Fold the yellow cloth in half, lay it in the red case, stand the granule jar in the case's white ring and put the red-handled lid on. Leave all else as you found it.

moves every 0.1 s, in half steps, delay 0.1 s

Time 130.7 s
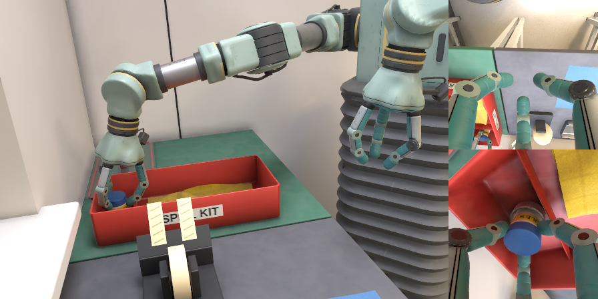C521 R442592428475597495565513425039t500472645i525513646m478514646e523523451 L566565401484599504566514426030t500523647i520489646m480489646e640486379

hold
R500500500
R498500499
R499500498
R502502499
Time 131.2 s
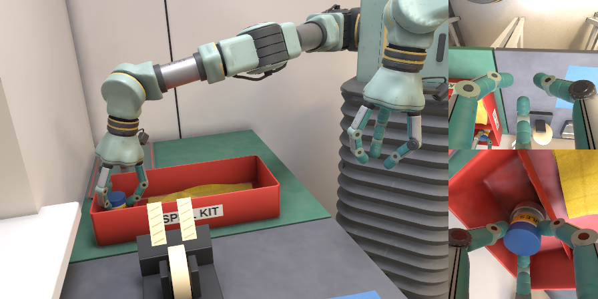C521 R441593428475597494565513425039t500472645i524514645m478513646e523523451 L566565401484599504566514426030t500523647i520489646m480489646e640486379

R504504501
hold
hold
R502504501499500498500
Ri472486486
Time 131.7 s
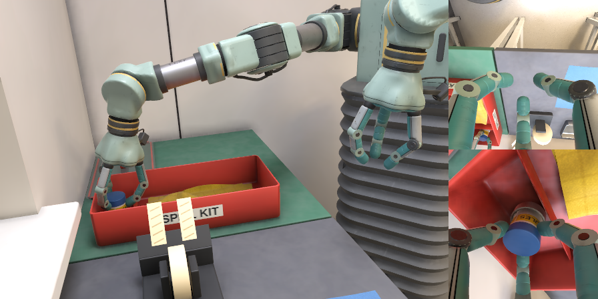C521 R441593428475597494565513425039t500472645i524514645m477513646e523523451 L566565401484599504566514426030t500523647i520489646m480489646e640486379

R502504501499500498500
R502504499499500498500
R499504498
hold
hold
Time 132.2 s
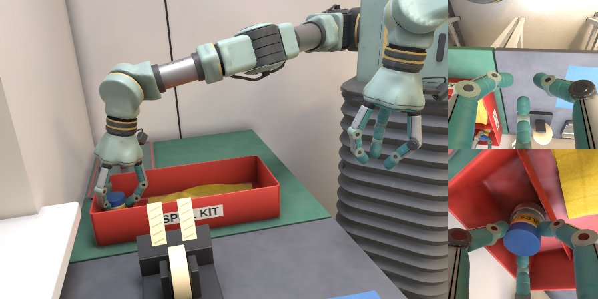C521 R441593428477597494565511425039t500472645i524514645m477513646e522524452 L566565401484599504566514426030t500523647i520489646m480489646e640486379

R502498501
hold
hold
hold
hold
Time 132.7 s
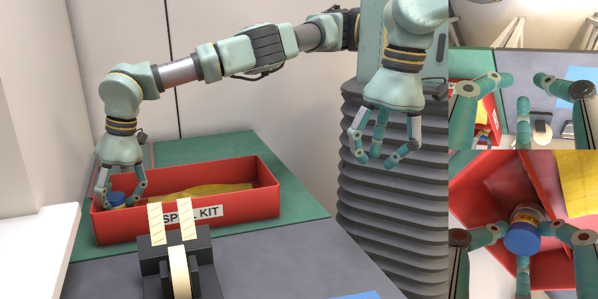C521 R441593428477597494565511425039t500472645i524514645m477513646e522523452 L566565400484599504566514426030t500523647i520489646m480489646e640486379

R503496503
hold
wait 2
Ri473484485m527484485
hold
hold
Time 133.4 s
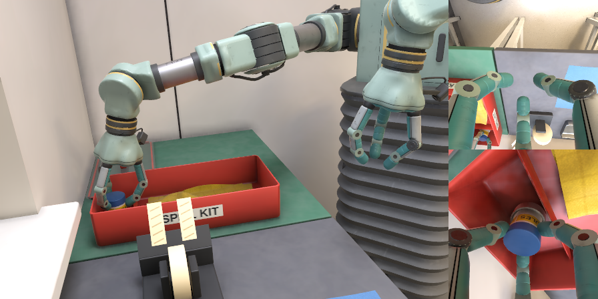C521 R441593428477597494566511425039t500472645i523514646m477513646e522523452 L566565401484599504566514426030t500523647i520489646m480489646e640486379

hold
Rt500518493i479488490m521488490
Rt500506498i492496497m508496497
Rt500499500i501500500m499500500
Rt500498500i502501500m498501500
Rt500497500i502501500m498501500
Rt500496500i503502500m497502500
Rt500495500i505503500m495503500
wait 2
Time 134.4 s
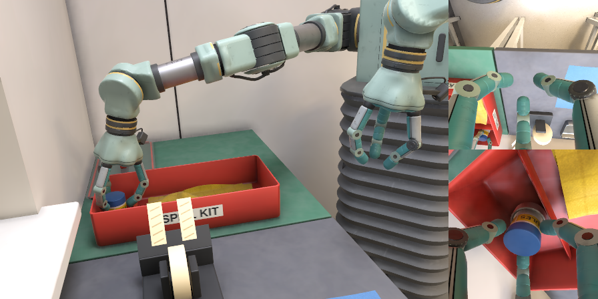C521 R441593428477597494565511425049t500466646i528517646m472516646e522523452 L566565401484599504566514426030t500523647i520489646m480489646e640486379

Rt500499501i501500501
hold
hold
R502466499t500491500i508504500m492505500
R502434499t500487500i512506500m488507500
R499406517500502500500i511506500
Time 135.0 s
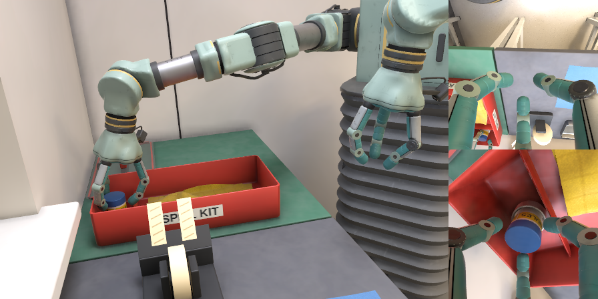C521 R441589428477597494566511425063t500460647i534519647m466519646e522522452 L565565401484599504566514426030t500523647i520489646m480489646e640486379

R496406543501506498500
R487434577500514494500
R480470606499520490500
R476494621501524487500
R477498623501524487500
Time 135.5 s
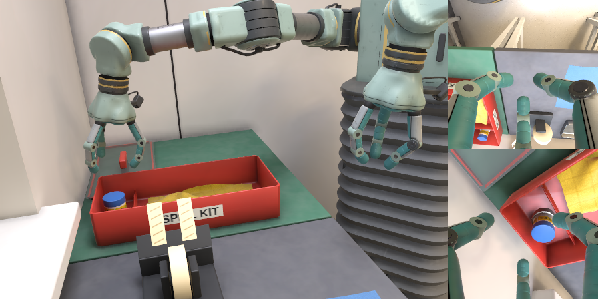C521 R438575443480598496558508419082t500451647i542524647m458524646e520511454 L566565401484599504566514426030t500523647i520489646m480489646e640486379

R479498623501524487500
R479498623499524490500
R479498623501524489500e447498563
R478498621501526489500e443502570
R478498621501524487500e442504581
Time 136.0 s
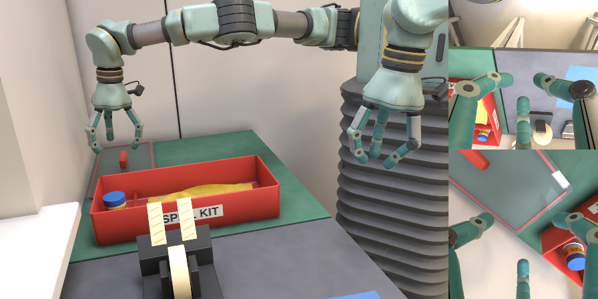C521 R432576472490599499542504409082t500451647i542524647m458524646e510509466 L565565401484599504566514426030t500523647i520489646m480489646e640486379

R478500621499524488500
R478508619499524490500
R480520612501524489500
R485544587500516494500
R492562560499508498500
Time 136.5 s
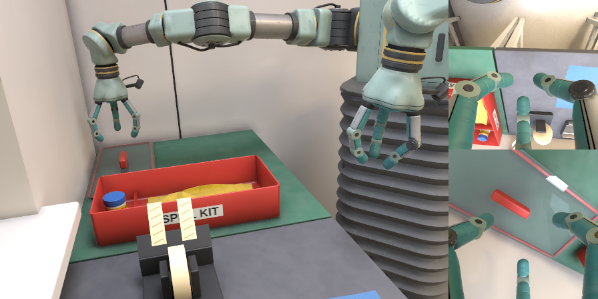C521 R426579500500600500523500403082t500451647i542524647m458524646e497511486 L565565401484599504566514426030t500523647i520489646m480489646e640486379

R498572530500502500500
R502568514
R505542503
R504516501
hold
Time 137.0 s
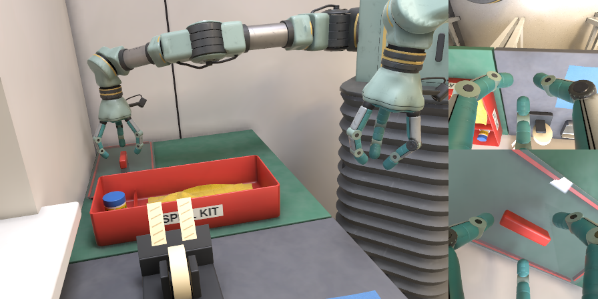C521 R425593506501600500521500402082t500451647i542524647m458524646e494522492 L565565401484599504566514426030t500523647i520489646m480489646e640486379

R504496501
hold
hold
R504510501500502500500t500504500i496498500m504498500
R505522503t500505500
R505530505t500505500i496498500m505498500
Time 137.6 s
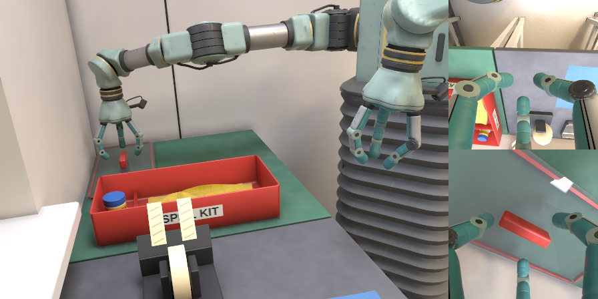C521 R425595506500600500520500402079t500453647i541524647m459524646e494523492 L565565401484599504566514426030t500523647i520489646m480489646e640486379

R505528505t500505500i496498500m504498500
R505516503t500505500i495497500m504498500
Rt500505500m504497500
R504496499t500505500i495497500m504497500
Rt500505500i495497500m504498500
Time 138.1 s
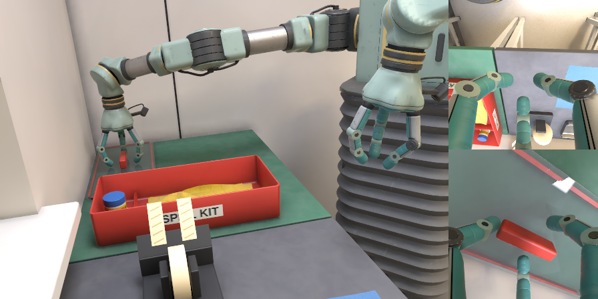C521 R425600507501600500520500402065t500460647i535520647m465520646e493527493 L565565401484599504566514426030t500523647i520489646m480489646e640486379

Rt500500499i495497500m504498500
Rt500500499i495497499m504498500
Ri495497499m504498500
Rt500500501i495497500m504498500
Rt500500501m504498500
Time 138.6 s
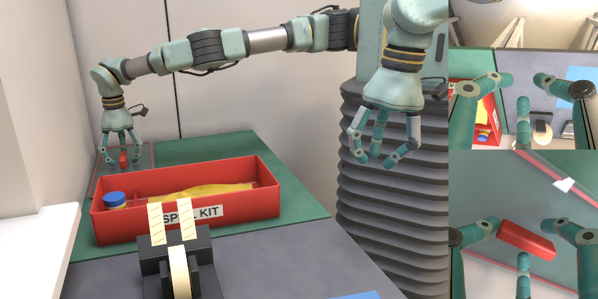C521 R425600506501600500520500402055t500460646i528516646m470517646e493527493 L565565401484599504566514426030t500523647i520489646m480489646e640486379

Ri496498500m504498500
Rt500500499i496498500m504498500
Ri496497500m504498500
Ri496498500m504497500
Ri496498500m504497500
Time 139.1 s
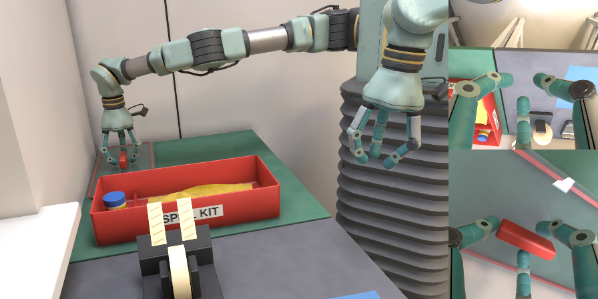C521 R425600506500600500520500402048t500459646i522513647m476514646e493527493 L565565401484599504566514426030t500523647i520489646m480489646e640486379

Ri496498500m504497500
Ri496498500m504498500
R504496501i496497500m504498500
Ri496497500m504498500
Ri496497500m504498500
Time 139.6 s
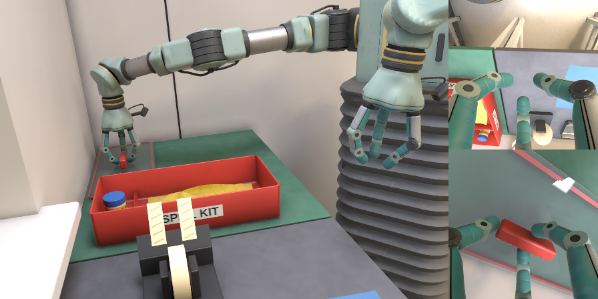C521 R425600506500600500520500402039t500459646i517510647m481511646e493527493 L565565401484599504566514426030t500523647i520489646m480489646e640486379

Ri495498500m504498500
Ri499500500m504498500
Rt500505499i493497496m506496497
Rt500515497i482490489m517490490
Rt500523493i473485481m526485482
Rt500524492i472485479m527485480
Ri473485480
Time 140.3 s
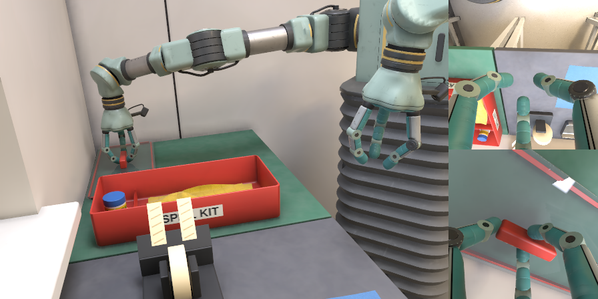C521 R425600507501600500520500402030t500462646i513507646m485508646e493527493 L565565401484599504566514426030t500523647i520489646m480489646e640486379

Rt500522493m526486481
hold
hold
R506492498
hold
R506492500
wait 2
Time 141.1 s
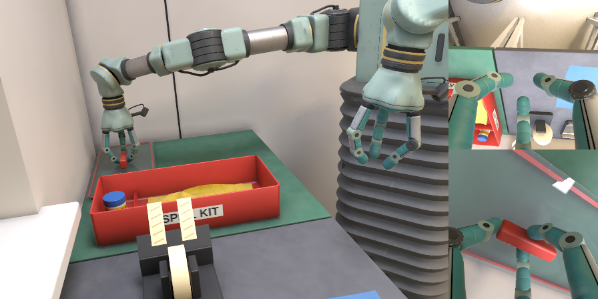C521 R426600506501600500520500402030t500462646i513507646m485508646e494527492 L565565401484599504566514426030t500523647i520489646m480489646e640486379

hold
R504460501
R504426501499500502500i473486481m527487482
R504398501
R508394500
R519402488500494500500
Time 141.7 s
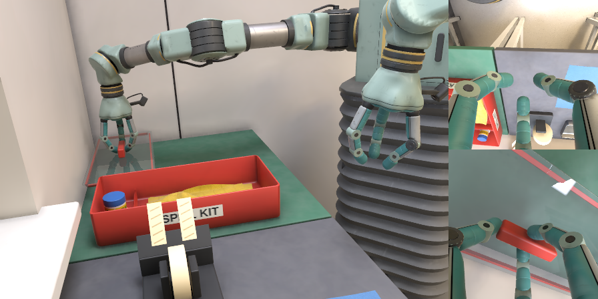C521 R426590506499600500520500402030t500462646i513507646m485508646e494519490 L565565401484599504566514426030t500523647i520489646m480489646e640486379

R534420474500484500500e523436464
R552450458500472500500
R568476447500464500500
R577492441500458500500
R577494441500458500500
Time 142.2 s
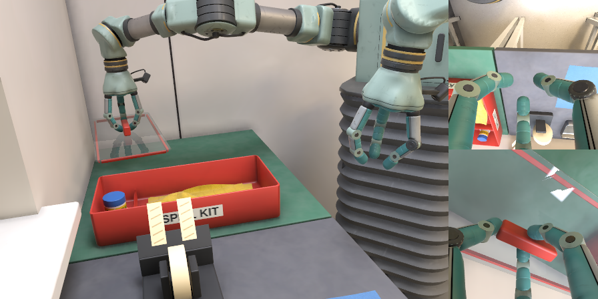C521 R434575499499600499535500406030t500462646i513507646m486508646e502504479 L565565401484599504566514426030t500523647i520489646m480489646e640486379

R575494441499458498500
R574494439501458498500
R571494436502456499500
R568496433500456500500e558474450
R561496430500458500500
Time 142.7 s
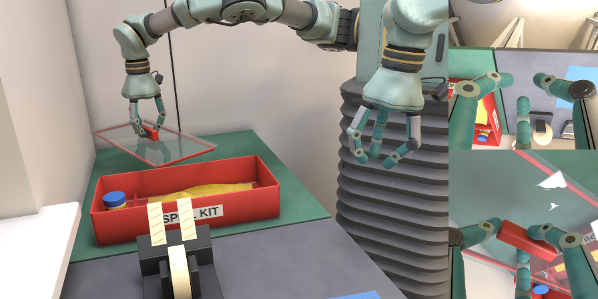C521 R451575484499600500566500425030t500462646i513507646m486508646e516496463 L565565401484599504566514426030t500523647i520489646m480489646e640486379

R554494433499458498500
R546494435499458498500
R540494437500458500500
R538496435500458500500i473487481m527488482
R535494432500458500500
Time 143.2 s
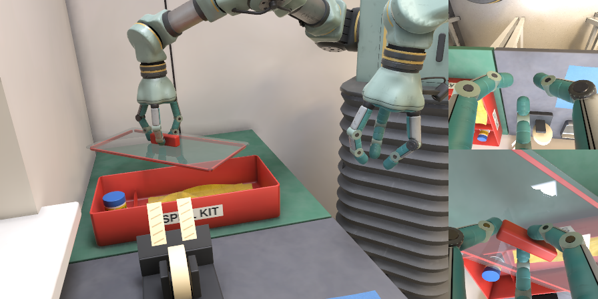C521 R463575468500600499588500452030t500462646i513507646m486508646e528492454 L565565401484599504566514426030t500523647i520489646m480489646e640486379

R532494430499458498500
R530494431500458500500
R528496432498458501500
R526496432498458501500
R528496432499458498500e518502491
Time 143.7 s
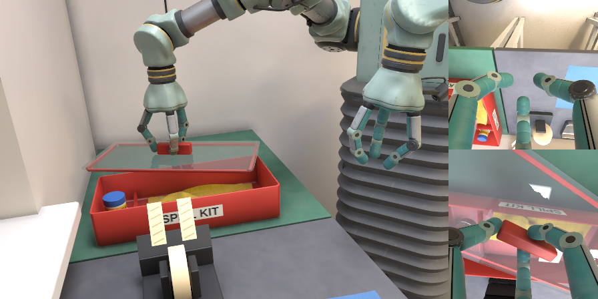C521 R470575451500600500599500486030t500463646i513507646m486509646e537491449 L565565401484599504566514426030t500523647i520489646m480489646e640486379

R529496434500458500500e516504489
R525504441500464500500e511512488
R520514455498472501500e505518488
R514514475e496518493
R506504492
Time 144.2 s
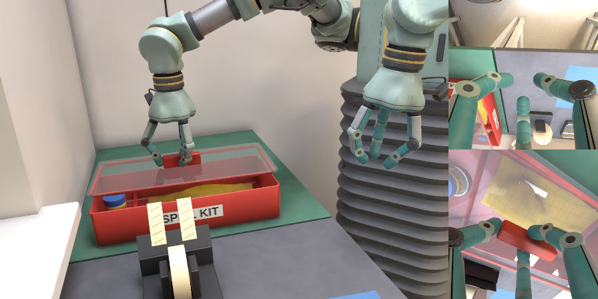C521 R476576436500600500599500517030t500463646i513507646m486509646e541492446 L566565401484599504566514426030t500523647i520489646m480489646e640486379

R502496499500500500500
hold
Ri472488482
hold
hold
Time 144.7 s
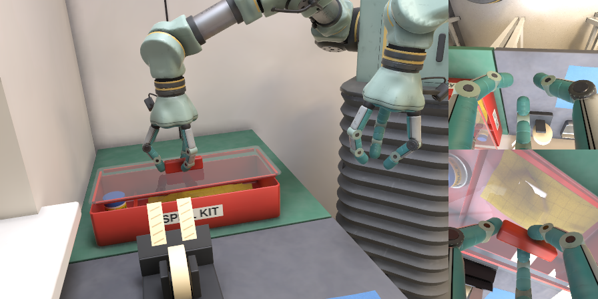C521 R476577435501600499598500520030t500463646i513508646m486509646e542492445 L566565401484599504566514426030t500523647i520489646m480489646e640486379

R501496504
R499498504i472487480m528488481
R499498504
hold
hold
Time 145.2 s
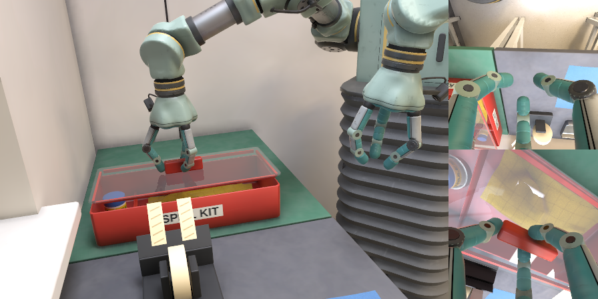C521 R476578435501600499598500519030t500464646i513508646m486510646e541493445 L566565401484599504566514426030t500523647i520489646m480489646e640486379

hold
R501498502502500499500
R501502502504500501500
R499506502
R501506502504502501500
R501506504
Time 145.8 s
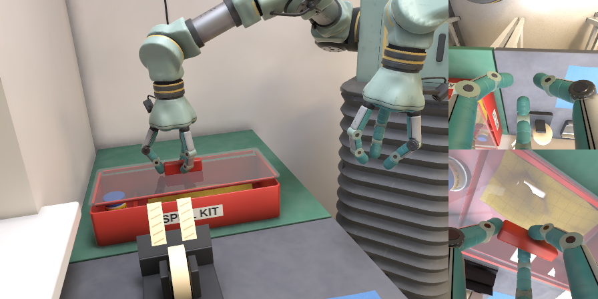C521 R476579435500600501598499519030t500464646i513508646m486510646e541494445 L566565401484599504566514426030t500523647i520489646m480489646e640486379

R503506503
R502506501
R502506501
R502506501
R502506501
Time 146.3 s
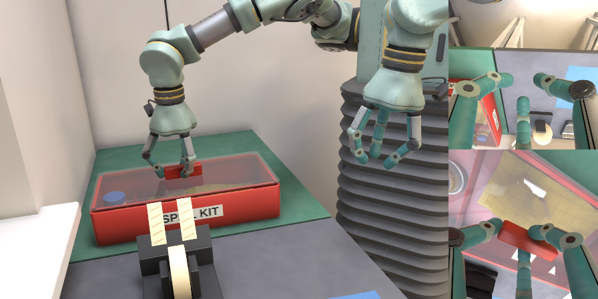C521 R476581435500600503598499518030t500464646i513508646m486510646e541496444 L566565401484599504566514426030t500523647i520489646m480489646e640486379

R502504501
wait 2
R502500501i471487480
R502504501
R503508503
R503510503
